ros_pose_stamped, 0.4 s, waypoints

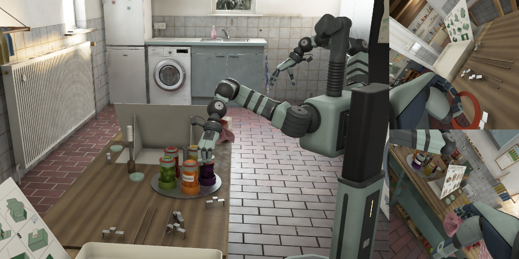R 353 -58 333, 0 -1 -100, 63 77 -1, 81, tips 13 -10 103, 18 89 104, 3 90 105, -11 90 102. L 137 618 178, -1 7 -100, 54 -84 -6, 0, tips 14 -30 91, 16 -45 92, 6 -37 53, -8 -36 47. Base. Camera -816 1450 720, 73 -61 -31, -64 -77 0
right_pose: {position: {x: 0.3532, y: -0.0581, z: 0.3330}, orientation: {x: -0.335, y: -0.942, z: 0.003, w: 0.001}}
right_gripper: {position: 0.0806}
right_thumb: {thumb_x: 0.0125, thumb_y: -0.0104, thumb_z: 0.1033}
right_index: {index_x: 0.0177, index_y: 0.0890, index_z: 0.1043}
right_middle: {middle_x: 0.0033, middle_y: 0.0896, middle_z: 0.1053}
right_ring: {ring_x: -0.0105, ring_y: 0.0899, ring_z: 0.1022}
left_pose: {position: {x: 0.1367, y: 0.6182, z: 0.1780}, orientation: {x: -0.959, y: -0.280, z: -0.002, w: 0.034}}
left_gripper: {position: 0.0000}
left_thumb: {thumb_x: 0.0145, thumb_y: -0.0296, thumb_z: 0.0909}
left_index: {index_x: 0.0156, index_y: -0.0454, index_z: 0.0918}
left_middle: {middle_x: 0.0056, middle_y: -0.0374, middle_z: 0.0525}
left_ring: {ring_x: -0.0082, ring_y: -0.0361, ring_z: 0.0470}
base: {forward: 0.0000, left: 0.0000, turn_left: 0.000}

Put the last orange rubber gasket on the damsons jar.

right_pose: {position: {x: 0.3530, y: -0.0591, z: 0.3330}, orientation: {x: -0.335, y: -0.942, z: 0.003, w: 0.001}}
right_thumb: {thumb_x: 0.0125, thumb_y: -0.0103, thumb_z: 0.1033}
right_index: {index_x: 0.0178, index_y: 0.0890, index_z: 0.1043}
left_pose: {position: {x: 0.2321, y: 0.5144, z: 0.1969}, orientation: {x: -0.914, y: -0.402, z: 0.006, w: 0.053}}
left_gripper: {position: 0.0004}
left_thumb: {thumb_x: 0.0155, thumb_y: -0.0355, thumb_z: 0.0879}
left_index: {index_x: 0.0168, index_y: -0.0400, index_z: 0.0889}
left_middle: {middle_x: 0.0056, middle_y: -0.0375, middle_z: 0.0533}
left_ring: {ring_x: -0.0082, ring_y: -0.0362, ring_z: 0.0469}
base: {forward: 0.0000, left: 0.0001, turn_left: 0.000}
